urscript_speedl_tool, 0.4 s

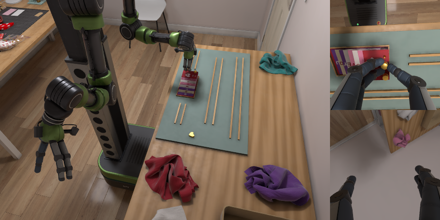R -357 630 339, -2 65 -76, 83 -41 -37, 126, tips 0 -75 146, 12 74 147, -12 74 147. L 106 902 1145, 0 100 0, 37 0 93, 5, tips 0 13 145, 12 -10 146, -12 -7 146. Base. Camera 985, -3 74 67, 100 4 0

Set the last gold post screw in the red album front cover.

speedl(in_tool([0.000, -0.001, 0.000, 0.00, 0.00, 0.00]), a=5) # right
rq_move(0) # right
set_thumb([0.000, 0.000, 0.000]) # right
set_index([0.000, 0.000, 0.000]) # right
set_middle([0.000, 0.000, 0.000]) # right
speedl(in_tool([0.023, -0.001, 0.008, 0.00, 0.00, 0.00]), a=5) # left
rq_move(255) # left
set_thumb([0.000, 0.000, 0.000]) # left
set_index([0.000, 0.000, 0.000]) # left
set_middle([0.000, 0.000, 0.000]) # left
set_base([0.000, 0.000, 0.000])
